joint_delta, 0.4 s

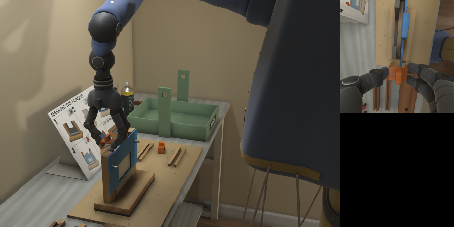R joints 107 12 -111 114 -68 8 7, 608 81 272, -1 0 -100, -100 -7 1, 35, tips 0 -28 176, 15 30 178, -15 30 178. Torso joints 855. Camera 1 1133 843, 32 -87 -37, -94 -35 1

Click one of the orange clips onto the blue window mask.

R496500498500502491501485t500513496i500489498m500489497
